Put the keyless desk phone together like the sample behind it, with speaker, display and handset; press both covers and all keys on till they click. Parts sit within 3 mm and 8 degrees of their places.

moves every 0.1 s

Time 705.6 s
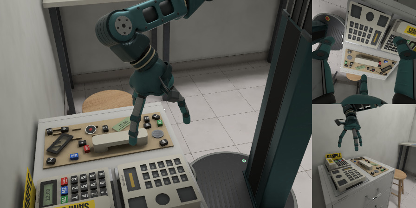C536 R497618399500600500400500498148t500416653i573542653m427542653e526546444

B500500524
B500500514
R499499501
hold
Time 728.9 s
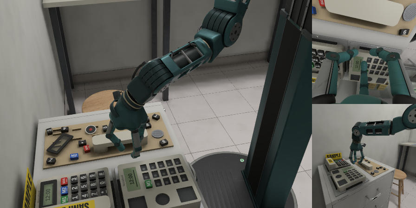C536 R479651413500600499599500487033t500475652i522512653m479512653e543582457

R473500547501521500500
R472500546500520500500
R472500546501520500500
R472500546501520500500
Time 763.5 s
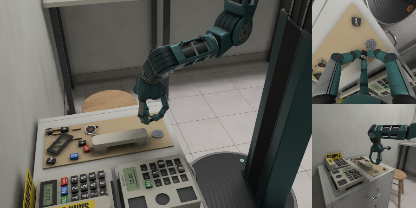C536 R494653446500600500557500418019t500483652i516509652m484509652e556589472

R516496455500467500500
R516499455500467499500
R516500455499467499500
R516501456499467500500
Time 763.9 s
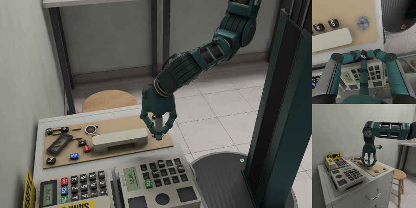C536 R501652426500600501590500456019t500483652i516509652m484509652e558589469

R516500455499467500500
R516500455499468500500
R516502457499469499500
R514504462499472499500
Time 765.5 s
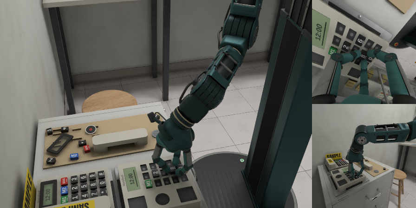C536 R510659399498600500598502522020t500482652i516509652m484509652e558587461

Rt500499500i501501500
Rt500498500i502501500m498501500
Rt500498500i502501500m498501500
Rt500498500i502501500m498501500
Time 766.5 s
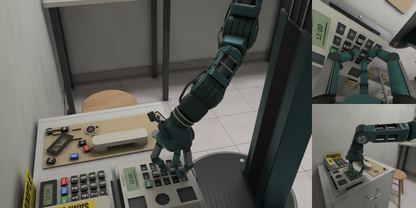C536 R510657399498600500598502522028t500477653i519511652m481511652e558587461

R500493500t500505500i497498500m504498500
R499498500500500499500t500505500i495497500
Rt500505500i495497500m504498500
R499500500500500499500t500505500i496498500m504498500
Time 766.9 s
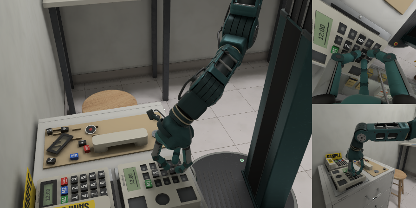C536 R510656399499600500598501522018t500483653i515509653m485509652e558587461

Rt500505500i495497500m504498500
Rt500505500i495497500m504498500
R500502500t500505500i495497500m504498500
R500504500t500505500i495497500m504497500
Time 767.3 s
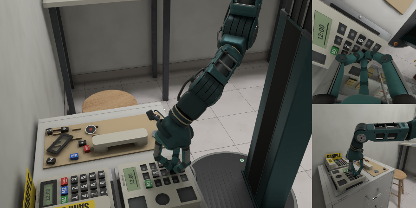C536 R509657400500600500598500522005t500490653i509505653m490506653e557587461

R500505500t500505500i495497500m505497500
R501505500t500501500i496497500m505497500
R501507501t500502499i498499499m503498499
R501508501t500506497i494496496m506497496
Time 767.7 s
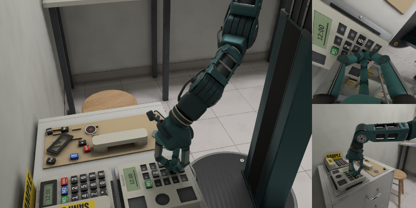C536 R509657399499600499598501522000t500492653i507504653m492504653e557587460

R501508500501500499500t500509496i491495495m508495495
hold
hold
R502507501
R502506501t500507497m507496496
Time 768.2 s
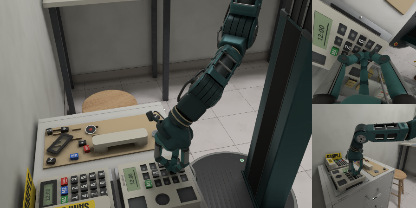C536 R509657399499600500598501522000t500493653i506504652m493504652e557587460

R502499501t500502498i497498498m502499498
R501490504500502499500t500493499i506503499m494503499
R497484517500510500500t500487500i512507500m489506500
R494483535500519500500t500487500m489506501
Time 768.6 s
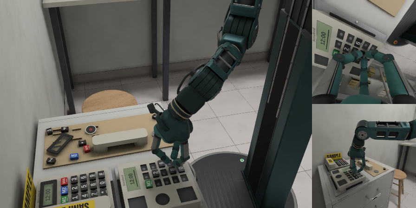C536 R509654402500600500599500515010t500486652i511506652m489507651e558587463

R491490548500526500500
R490497554500530500500t500497500
R489500556500531500500
R489500557501532500500
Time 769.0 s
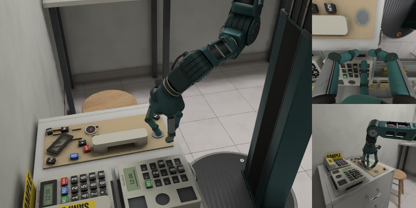C536 R505651429500600499594500467027t500478653i518511653m481511653e562590473

R489500557501532500500
R489500557501532500500
R489500557501531500500
R489502556501531500500
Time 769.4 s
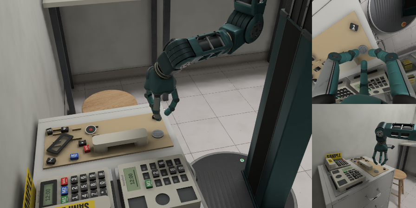C536 R501651454500600499568499427027t500478653i518511653m481511653e566590480

R489509550501528500500
R492517541501523500500
R495519524501514500500
R497517509
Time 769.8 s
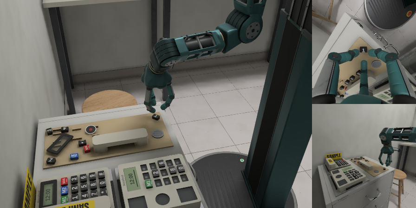C536 R498658469501600500544499410027t500478653i518511653m481511653e565590481

R499510502501501501500
hold
R500500500500500500500
hold
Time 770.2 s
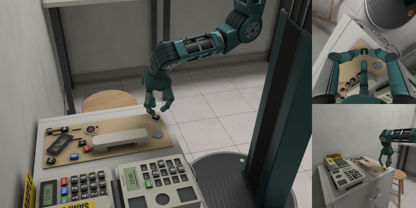C536 R498660469500600500544500410027t500478653i518511653m481511653e565590480

R500501500
R500508499500499500500
R501516499
R501516499
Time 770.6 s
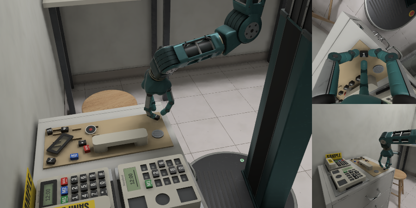C536 R498663469500600500544500410027t500478653i518511653m481511653e564590480

R500512500
R500507500
hold
hold
Rt500503500i497498500m503498500
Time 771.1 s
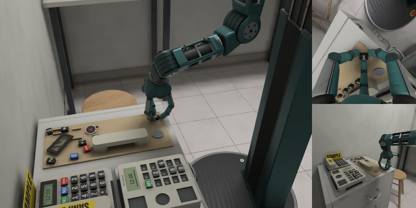C536 R498667469500600500545500410027t500478653i518511653m481511653e563590480

Rt500505500i495497500m505497500
Rt500505500
hold
Rt500503498i495497497m505497497
Rt500506497i492495495m508495495
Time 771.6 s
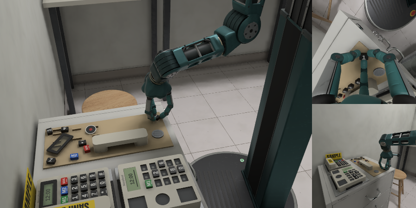C536 R498666469500600500544500410020t500482653i515509653m484509653e564590480

hold
hold
R500492500i493496497m507496497
R500482499500502500500
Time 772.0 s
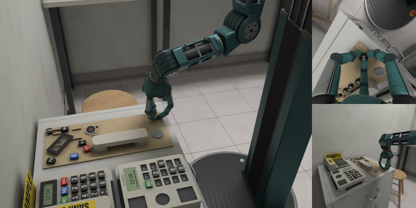C536 R498665469500600500544500410019t500482652i515508652m484509652e564590480

R500472492500510500500
R499467484500520500500
R493474475498527502500
R485486468495531505500
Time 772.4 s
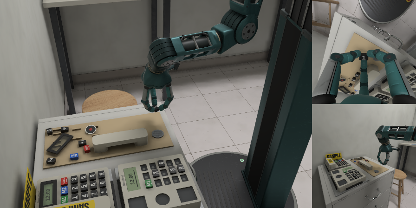C536 R497653462498600499519499402019t500482652i515509652m484509652e559590477

R478494462492531507500
R474498459489529509500
R476499461487529508500
R481500465487530506500
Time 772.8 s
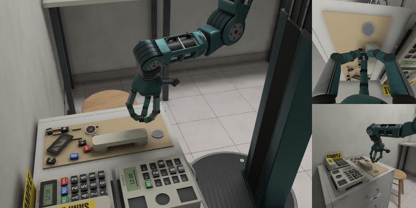C536 R486652445483598488475484405019t500482652i515509652m484509652e548587469

R487500469488531503500
R491500473488531501500
R495500476489531498500
R499501478490532496500
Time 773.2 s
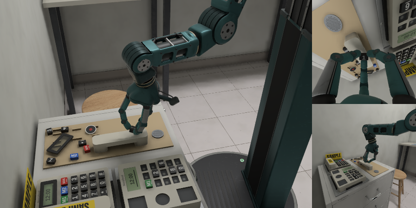C536 R482652434474595483440470426019t500482652i515509652m484509652e541584465

R502501480492532495500
R504500482493531494500
R507500485494531492500
R510500487496531490500
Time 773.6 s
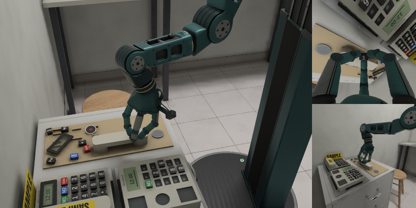C536 R483652424474595485408471473019t500482652i515509652m484509652e537582462

R515500489498531488500
R518499490499531487500
R522499492502530486500
R524499493504529486500
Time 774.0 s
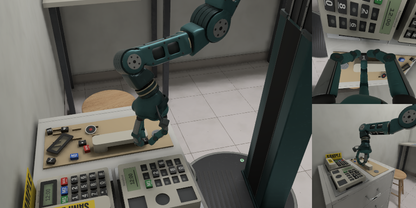C536 R490652420485599493402487513019t500482652i515509652m484509652e536581461

R520500489503530488500
R514500485502531492500
R508500481501532496500
R503500479500533499500
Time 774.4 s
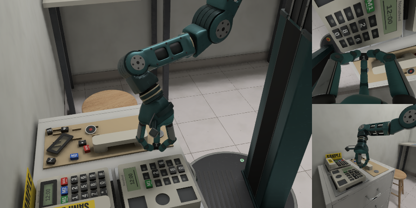C536 R498652414500600500417500556019t500482652i515509652m484509652e538581461

R501500478500534500500
R501500477499533500500
R501500477499533500500
R501500477500533500500
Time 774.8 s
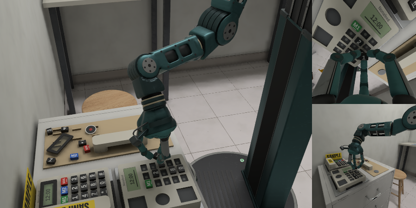C536 R498652403500600500461500592019t500482652i515509652m484509652e542583460

R501500477500533500500
R501500477499533501500
R501501477499532501500
R501504479499529500500
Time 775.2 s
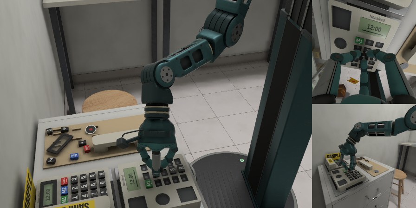C536 R498652393500600500510500600019t500482652i515509652m484509652e545583457

R500510487500519500500
R500515494500509500500
R500510498
hold
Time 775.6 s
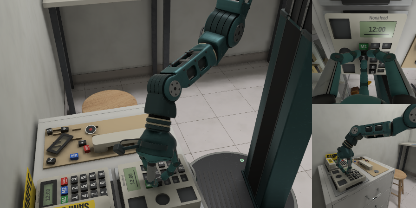C536 R498657389500600500528500596019t500482652i515509652m484509652e545582454

hold
hold
hold
R500503500499500500500
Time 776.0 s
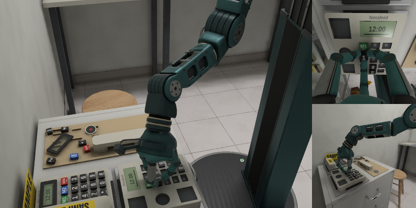C536 R498657389500600500528500596019t500482652i515509652m484509652e545582454

R500505500499500501500
R500505501
R500504501t500504498i495498498m505497498
Rt500501499i498499499m502499499
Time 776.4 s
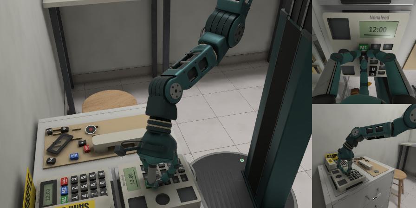C536 R498659389499600499528501596019t500482652i515508652m484509653e545582454

Rt500499500i501500500m499500500
Rt500499500i501501500m499501500
Rt500498500i502501500m499501500
Rt500497500i503502500m498501499
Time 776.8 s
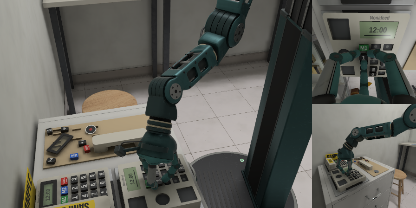C536 R498659389499600499528501596022t500480652i515509652m482510653e545582454

Rt500498500
Ri504502501
Ri504502501
hold
Ri504502502
hold
Ri504502502
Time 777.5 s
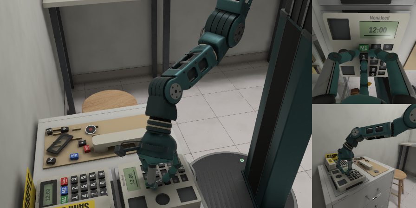C536 R498659389499600499528501596027t500478652i519511653m481511652e545582454

R500500500
R500495500
R500491500t500503500i498499500m501499500
R500493500t500505500i494497499m503498500
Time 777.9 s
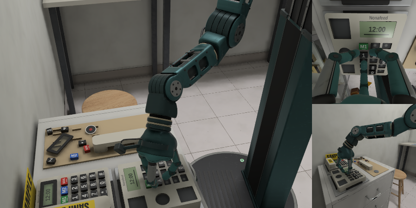C536 R498656389499600499528501596026t500480652i519511653m481511652e545582455

Rt500505500i494496499
R501500499501500499500t500505500i494497499m503498500
Rt500505500i495497500m504498501
Rt500505500i496497500
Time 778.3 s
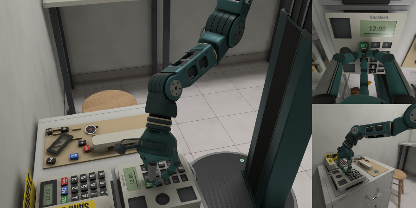C536 R499656389500600500528500596013t500487652i512507653m485509653e545582454

Rt500505500i496497500m504498500
R500502500t500505500i495497500m505497500
R500504500t500505500i495497500m505497500
R500504500t500505500i495497500m505497500
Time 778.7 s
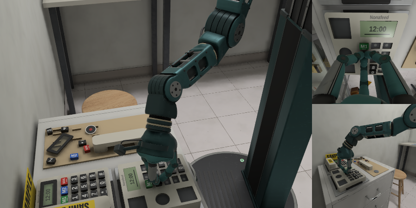C536 R499657389500600500528500596002t500492653i507504653m489506654e545582454

R501505501t500501500i498499499m503499499
R501507501t500504497i495497496m507496495
R501508501t500505496i493496495m508495494
Rt500505497
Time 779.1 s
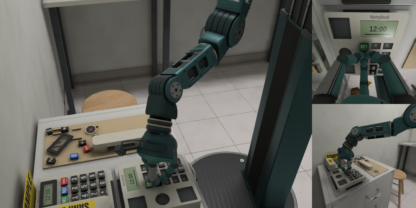C536 R499658389500600499528501596001t500493652i506504652m489506653e545582454

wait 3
R500497501t500503498i495497497m507496496
R500485501t500495500i502501499m501500498
R497465501t500487501i510506501m491505501
R495451504500501501500t500486501i512507501m489506501
